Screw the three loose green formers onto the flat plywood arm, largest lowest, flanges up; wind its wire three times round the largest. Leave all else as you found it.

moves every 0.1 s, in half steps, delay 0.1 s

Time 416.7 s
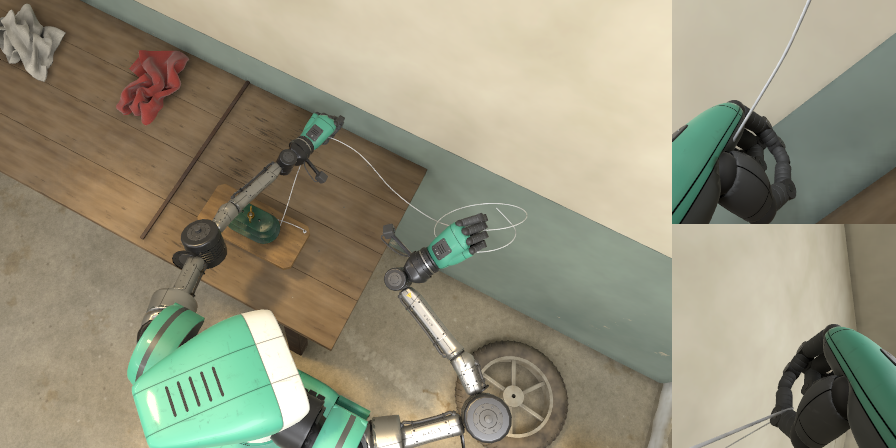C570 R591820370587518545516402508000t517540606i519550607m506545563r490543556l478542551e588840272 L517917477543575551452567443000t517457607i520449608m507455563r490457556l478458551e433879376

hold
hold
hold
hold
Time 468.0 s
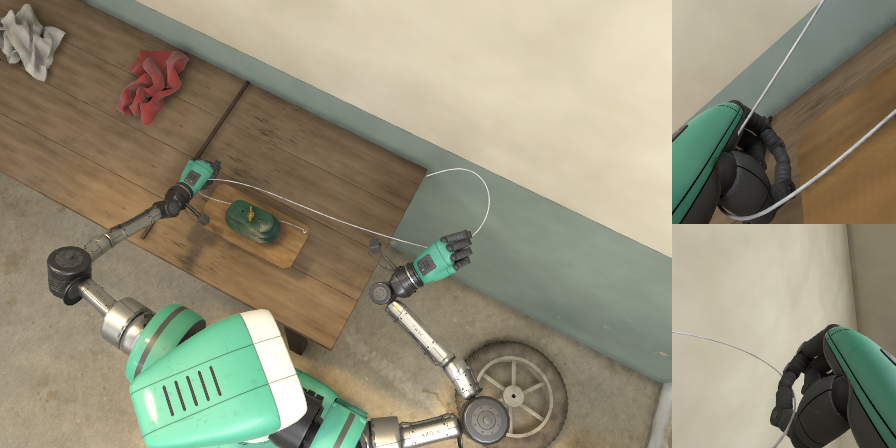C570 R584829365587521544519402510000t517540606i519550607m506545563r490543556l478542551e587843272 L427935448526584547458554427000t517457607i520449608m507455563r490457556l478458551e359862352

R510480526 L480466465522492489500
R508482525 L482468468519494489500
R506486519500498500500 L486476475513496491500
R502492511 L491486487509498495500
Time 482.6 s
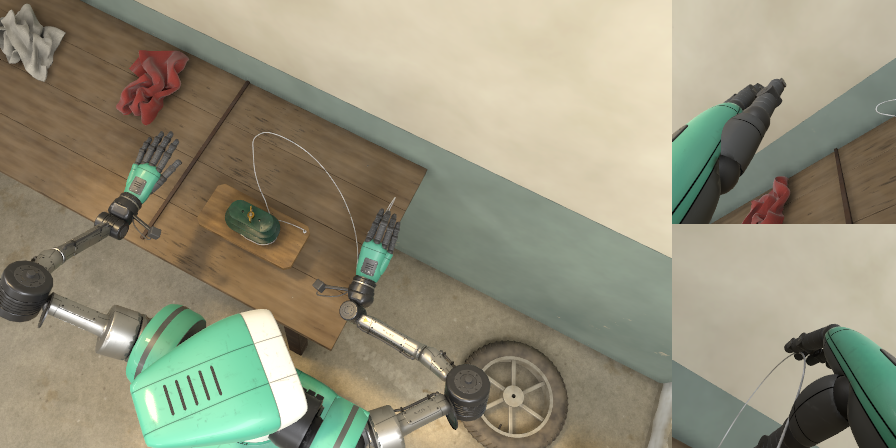C570 R540888388531547583516412544096t515488623i521606624m504606625r488607621l472605602e583859286 L403895431530573561468568434029t556396574i527357597m504347602r482355597l461378585e356820331

hold
hold
hold
hold
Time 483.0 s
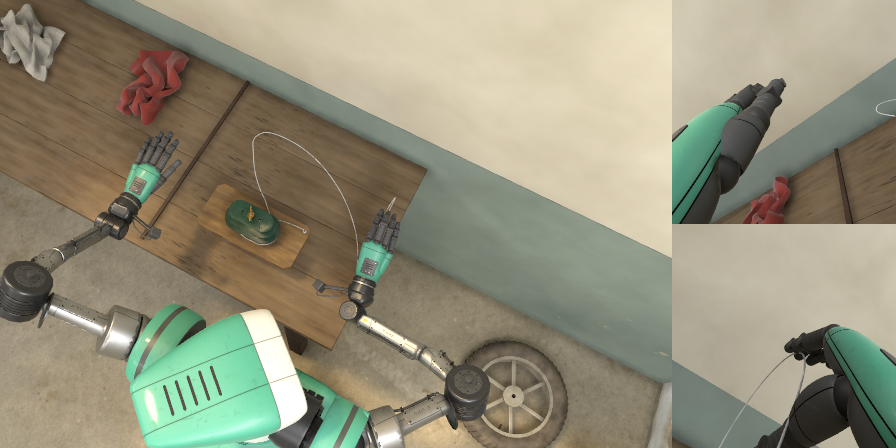C570 R540888388531547583516412544096t515488623i521606624m504606625r488607621l472605602e583859286 L403895431530573561468568434029t556396574i527357597m504347602r482355597l461378585e356820331

hold
hold
hold
hold
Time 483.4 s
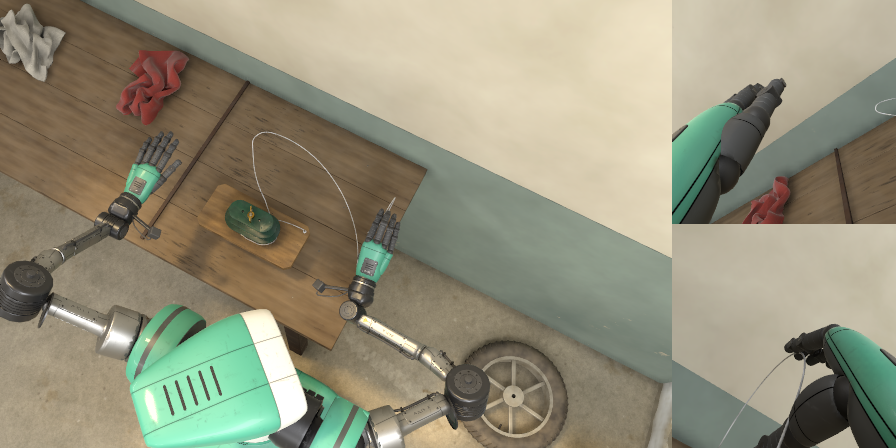C570 R540888388531547583516412544096t515488623i521606624m504606625r488607621l472605602e583859286 L403895431530573561468568434029t556396574i527357597m504347602r482355597l461378585e356820331

R496510520
R490522540
R484536564
R482544580e459524565
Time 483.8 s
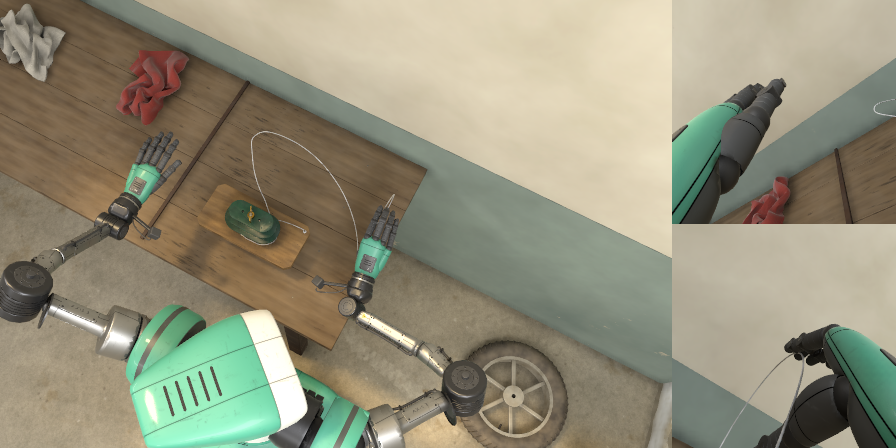C570 R538891394531547583516412544096t515488623i521606624m504606625r488607621l472605602e580862293 L403895431530573561468568435029t556396574i527357597m504347602r482355597l461378585e356820331

R479550588e448524572
R478550591
R478552591
R479550588
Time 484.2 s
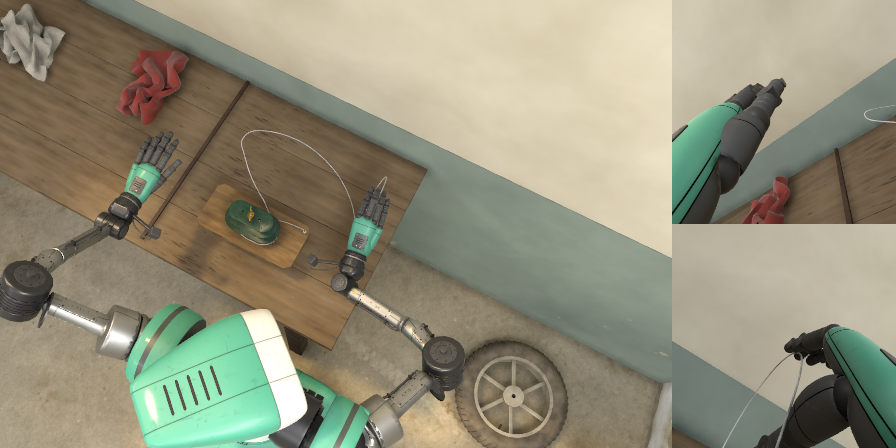C570 R534902413531547582517412544096t515488623i521606624m504606625r488607621l472605602e568868307 L403895431530573561468568434029t556396574i527357597m504347602r482355597l461378585e356820331

R481544578e434528550
R483536565e441522539
R487526549e451518529
R492518533e463514519
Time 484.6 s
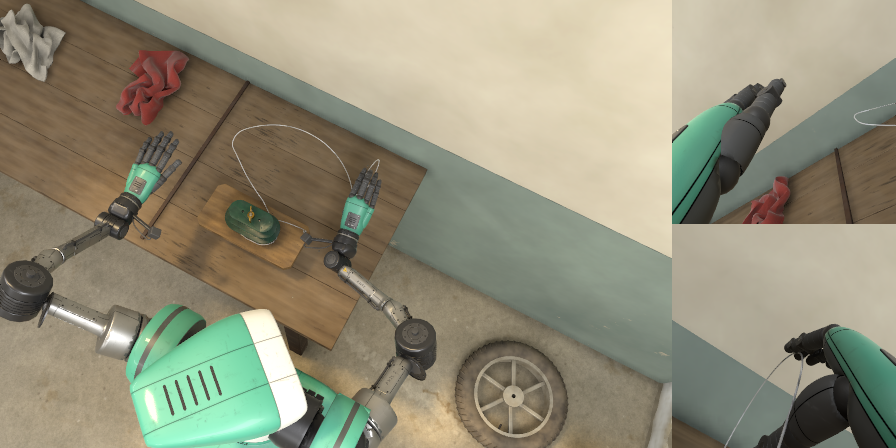C570 R530911429531547582517412544096t515488623i521606624m504606625r488607621l472605602e555874316 L403895431530573561468568434029t556396574i527357597m504347602r482355597l461378585e356820331

R497510518e479506510
hold
hold
hold
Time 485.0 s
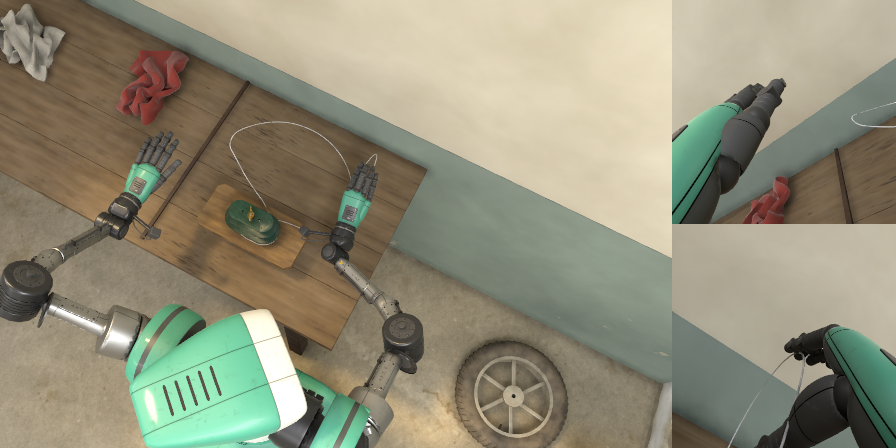C570 R529913432531547582517412544096t515488623i521606624m504606625r488607621l472605602e553875317 L403895431530573561468568434029t556396574i527357597m504347602r482355597l461378585e356820331

hold
hold
Rt504502501i500502499
Rt531521502i501506497m500507499r500502500
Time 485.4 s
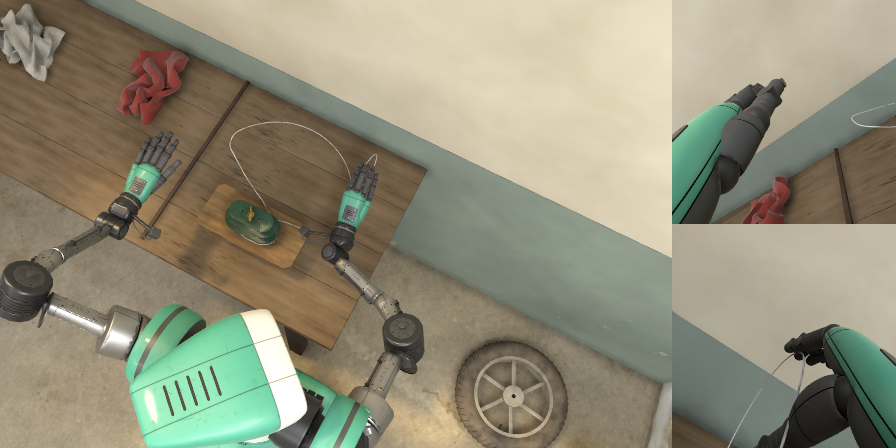C570 R529913432531547582517412544096t515488623i521606624m504606625r488607621l472605602e553875317 L403895431530573561468568434029t556396574i527357597m504347602r482355597l461378585e356820331

Rt556551491i503523487m500518496r498512496l498503498
Rt554578470i504531480m500532488r497522490l494506496
Rt519588454i504531477m500537480r496527484l491512490
Rt487568460i503517485m500527482r496524482l491513488
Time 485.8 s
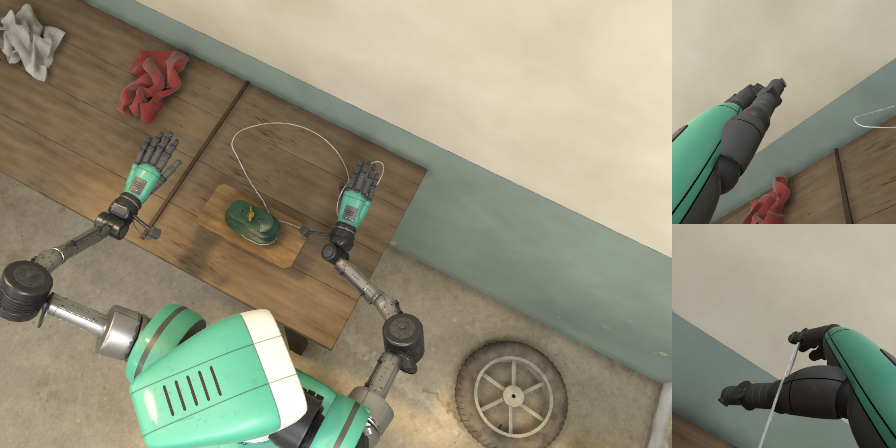C570 R529913432531547582517412544065t577550607i524628612m504632618r485624615l468609599e553875317 L403895431530573561468568434029t556396574i527357597m504347602r482355597l461378585e356820331

Rt478539475i502508492l494509491
Rt486514492i501503496m500505495r499508492
Rt493505498i500504496l499504495
Rt496501501l499503496
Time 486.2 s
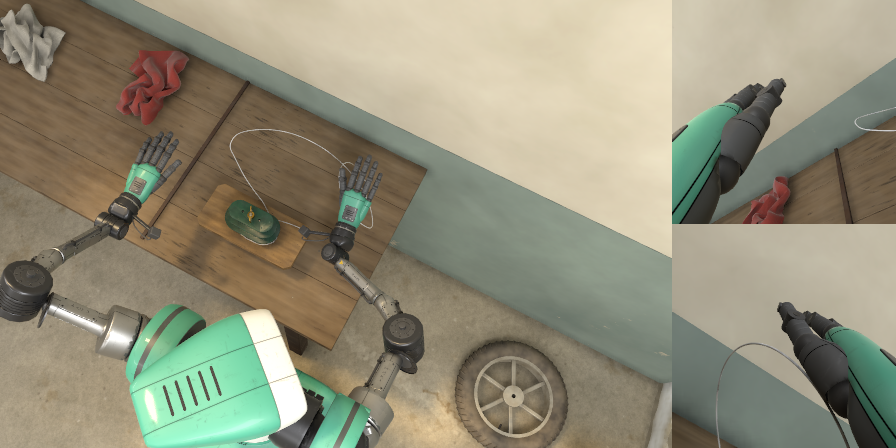C570 R529913432531547582517412544029t558603575i527641600m504653602r482644599l461620589e553875317 L403895431530573561468568434029t556396574i527357597m504347602r482355597l461378585e356820331

hold
Rt499500500i500501498
hold
Ri500500499
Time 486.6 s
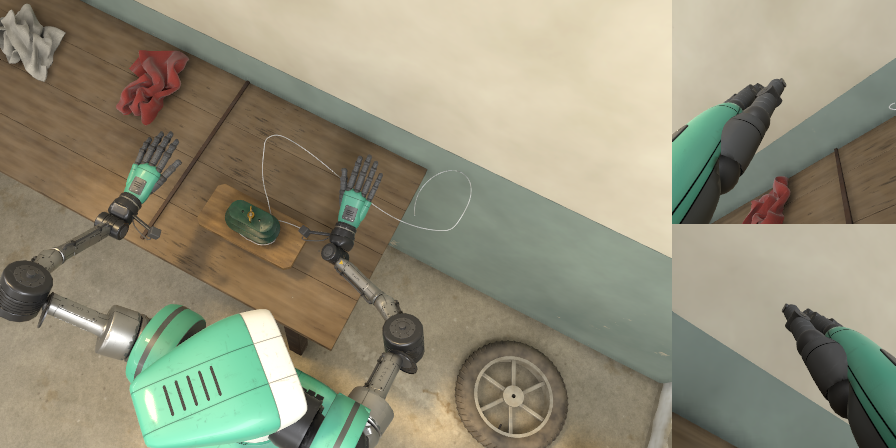C570 R529913432531547582517412544030t555604575i526644597m504654602r482645598l460623585e553875317 L403895431530573561468568434029t556396574i527357597m504347602r482355597l461378585e356820331

Ri500499501
hold
hold
hold
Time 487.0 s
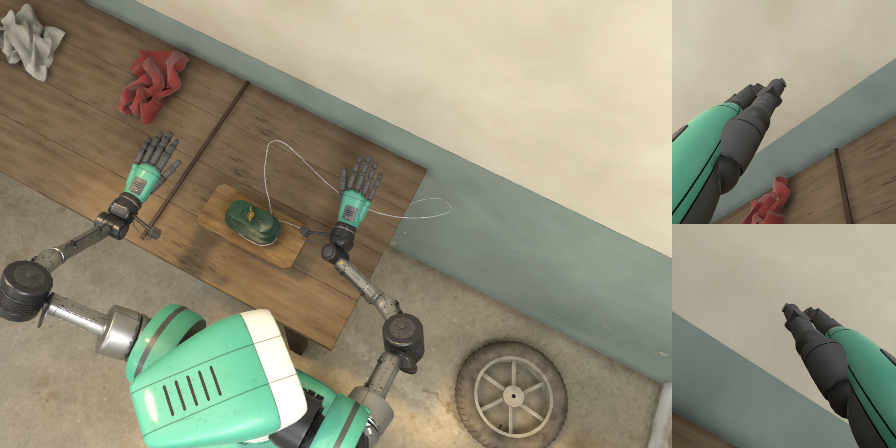C570 R529913432531547582517412544030t555604575i526643597m504654602r482645598l460623585e553875317 L403895431530573561468568434029t556396574i527357597m504347602r482355597l461378585e356820331

hold
hold
hold
hold
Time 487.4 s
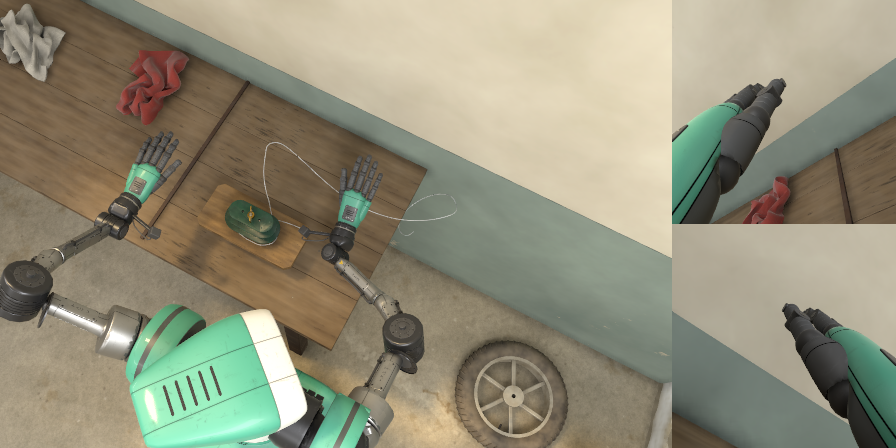C570 R529913432531547582517412544030t555604575i526643597m504654602r482645598l460623585e553875317 L403895431530573561468568434029t556396574i527357597m504347602r482355597l461378585e356820331

hold
hold
hold
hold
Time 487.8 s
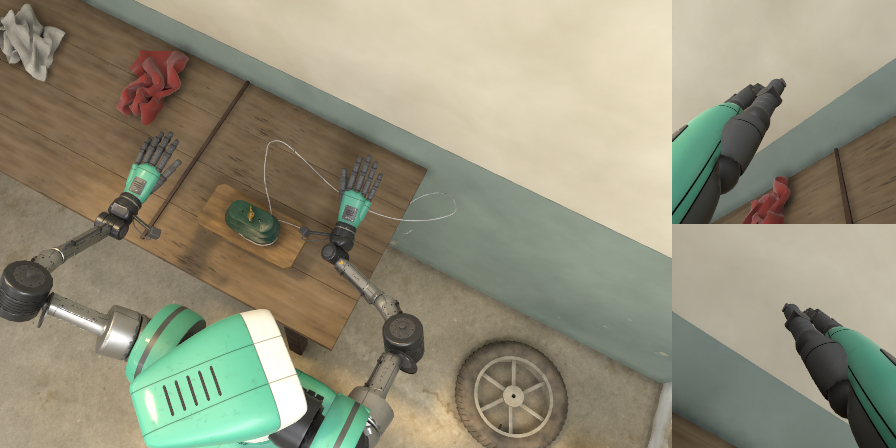C570 R529913432531547582517412544030t555604575i526643597m504654602r482645598l460623585e553875317 L403895431530573561468568434029t556396574i527357597m504347602r482355597l461378585e356820331

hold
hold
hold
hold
